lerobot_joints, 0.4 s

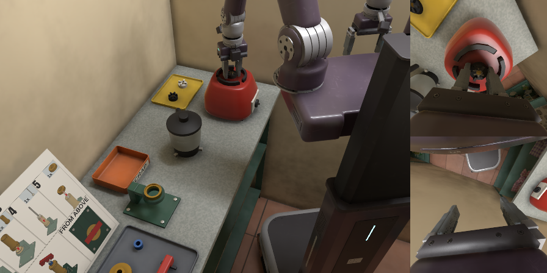R joints -29 -5 26 137 0 22 29, 245 -85 280, 0 0 -100, 0 100 0, 94. L joints 20 29 33 102 -1 15 168, 380 308 152, 0 0 -100, 14 -99 0, 37. Torso joints 825. Base. Camera -675 501 899, 71 -6 -71, -12 -99 -4
{"right_j1.pos": -29.3, "right_j2.pos": -4.6, "right_j3.pos": 25.9, "right_j4.pos": 136.7, "right_j5.pos": -0.2, "right_j6.pos": 22.0, "right_j7.pos": 29.5, "right_grip.pos": 100, "left_j1.pos": 20.2, "left_j2.pos": 29.5, "left_j3.pos": 33.1, "left_j4.pos": 102.1, "left_j5.pos": -0.6, "left_j6.pos": 15.2, "left_j7.pos": 168.4, "left_grip.pos": 39, "t1.pos": 824.9, "forward.pos": 0.0, "left.pos": 0.0, "turn_left.pos": 0.0}

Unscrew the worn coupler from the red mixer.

{"right_j1.pos": -29.3, "right_j2.pos": -4.6, "right_j3.pos": 25.9, "right_j4.pos": 136.7, "right_j5.pos": -0.2, "right_j6.pos": 22.0, "right_j7.pos": 29.4, "right_grip.pos": 100, "left_j1.pos": 20.4, "left_j2.pos": 29.2, "left_j3.pos": 33.2, "left_j4.pos": 102.3, "left_j5.pos": 0.6, "left_j6.pos": 15.0, "left_j7.pos": 166.2, "left_grip.pos": 55, "t1.pos": 824.8, "forward.pos": 0.0, "left.pos": 0.0, "turn_left.pos": 0.0}
